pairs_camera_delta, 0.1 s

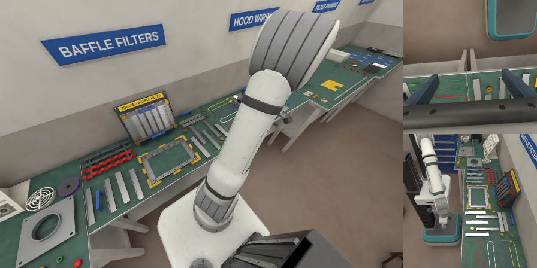R 314 -21 709, 0 64 77, -83 43 -36, 110. Base. Camera 769, 0 -64 -77

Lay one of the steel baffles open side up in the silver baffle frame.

position x=-6 y=-1 z=+6 grip=-40
